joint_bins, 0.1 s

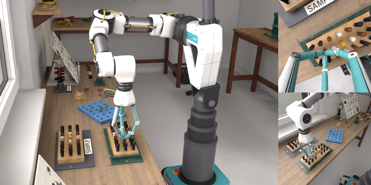R joints 105 2 -108 91 -84 73 58, 430 158 73, 0 0 -100, -87 -49 0, 1, tips 0 -6 200, 6 4 198, -6 5 198. Torso joints 245. Base. Camera 690 1234 700, -26 -89 -37, -96 27 2

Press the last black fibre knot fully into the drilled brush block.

126 127 126 127 126 127 128 1 128 128 128 128 128 128 128 128 128 128 128 128 128
